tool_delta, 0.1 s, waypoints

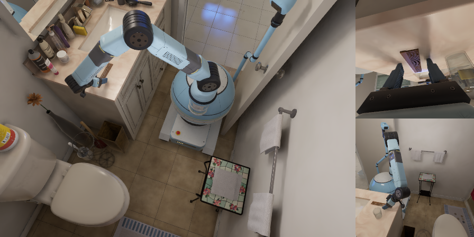R -417 1051 706, 22 74 64, -95 0 32, 61. Camera 1959, 5 92 40, 100 -5 0

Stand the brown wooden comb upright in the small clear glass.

R501500501500501500460
